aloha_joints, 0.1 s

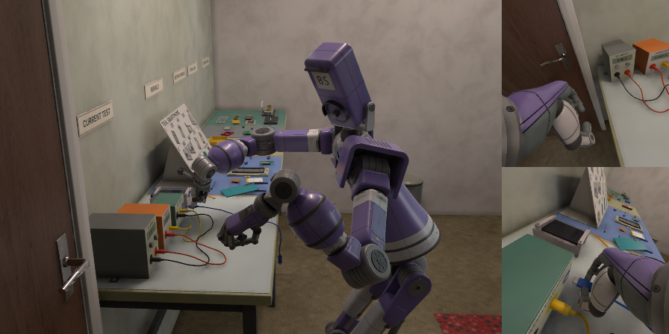R joints 109 25 -97 71 -121 99 -33, 626 -205 968, 27 6 -96, -8 -99 -9, 6, tips 18 32 107, 19 60 108, 7 45 65, -10 43 57. L joints 36 55 27 116 68 -99 27, 432 393 1101, 5 -28 -96, -98 -17 0, 12, tips 17 -28 107, 17 -66 107, 6 -44 74, -10 -40 66. Torso joints 461. Base. Camera 390 1533 1667, 1 -96 -29, -100 0 -2
[0.624, 0.964, 0.477, 2.030, 1.181, -1.730, 0.470, 0.12, 0.017, -0.028, 0.107, 0.017, -0.066, 0.107, 0.006, -0.044, 0.074, -0.010, -0.040, 0.066, 1.898, 0.435, -1.690, 1.241, -2.109, 1.721, -0.573, 0.06, 0.018, 0.032, 0.107, 0.019, 0.060, 0.108, 0.007, 0.045, 0.065, -0.010, 0.043, 0.057, 0.461, 0.000, 0.000, 0.000]

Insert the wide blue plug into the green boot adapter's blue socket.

[0.624, 0.964, 0.477, 2.030, 1.181, -1.730, 0.471, 0.12, 0.018, -0.027, 0.107, 0.018, -0.067, 0.108, 0.006, -0.044, 0.074, -0.010, -0.040, 0.066, 1.899, 0.394, -1.694, 1.149, -2.109, 1.705, -0.624, 0.02, 0.018, 0.033, 0.106, 0.019, 0.055, 0.105, 0.007, 0.045, 0.065, -0.010, 0.043, 0.057, 0.461, 0.000, 0.000, 0.000]
